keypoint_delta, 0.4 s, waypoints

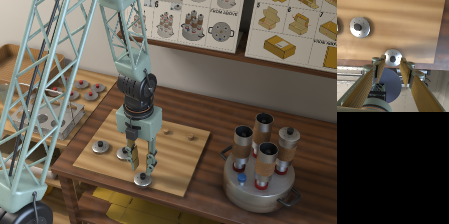R -91 1053 976, 0 100 0, 91 0 -42, 42. Camera 1145, 0 64 76, 100 0 0

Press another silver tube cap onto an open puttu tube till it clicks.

R499531499
